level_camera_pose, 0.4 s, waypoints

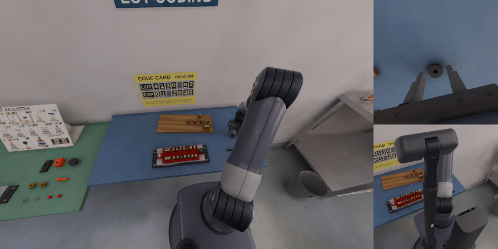R 313 682 482, 0 100 0, 100 0 -1, 44. Base. Head -6 50. Camera 713, 0 77 64, 100 0 0
R578670370500600500600500499044 B500500500 E500500

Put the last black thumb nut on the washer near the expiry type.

R578674370500600500600500501044
